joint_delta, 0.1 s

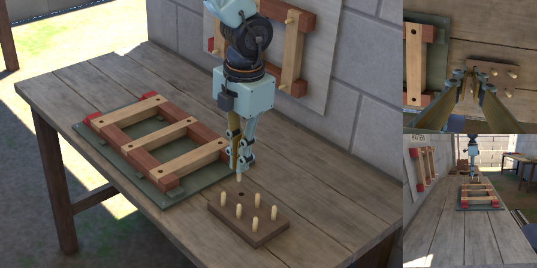R joints 14 44 103 0 32 -14, 783 -191 916, 1 0 -100, 0 -100 0, 10. Torso joints 164. Camera 74 -920 1693, 52 64 -57, 78 -63 0

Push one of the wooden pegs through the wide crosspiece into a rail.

R463491499498514537490
